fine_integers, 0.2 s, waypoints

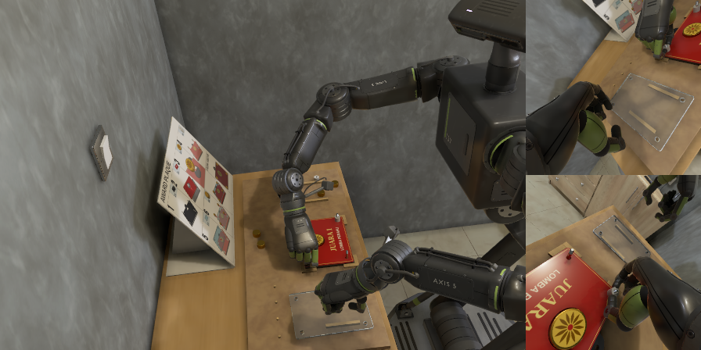R 487 74 28, 1 1 -100, -16 99 0, 3, tips 18 33 106, 18 59 108, 7 45 63, -10 43 56, -22 41 51. L 441 294 107, 0 -1 -100, -91 42 0, 17, tips 17 -24 107, 17 -69 107, 6 -44 74, -10 -40 66, -22 -39 59. Base. Camera 550 970 992, 2 -80 -59, -99 6 -11
48652,7388,2843,-2567,31224,81,341,1782,3349,10602,1836,5919,10755,669,4460,6273,-987,4298,5589,-2161,4139,5098,44057,29407,10708,16875,-26401,122,1709,1690,-2448,10651,1731,-6948,10744,635,-4364,7376,-1008,-3959,6558,-2176,-3892,5921,0,0,0

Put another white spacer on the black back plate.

48714,7353,2337,-2552,31204,91,46,1809,3704,10434,1889,5498,10558,670,4462,6264,-1000,4326,5569,-2096,4063,5162,44028,29371,10737,16875,-26409,117,1721,1703,-2457,10651,1729,-6952,10739,636,-4364,7386,-1013,-3980,6524,-2152,-3883,5918,1,-18,-1
